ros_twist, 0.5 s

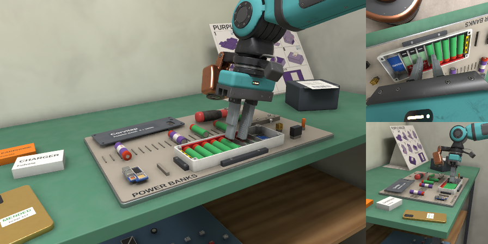R 438 66 896, 1 23 -97, 4 97 23, 22. Camera 25 431 1106, 82 -47 -32, -51 -86 -5

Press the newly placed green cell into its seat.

twist: {linear: {x: -0.002, y: -0.002, z: -0.031}, angular: {x: 0.00, y: 0.00, z: 0.00}}
gripper: {position: 0.022}
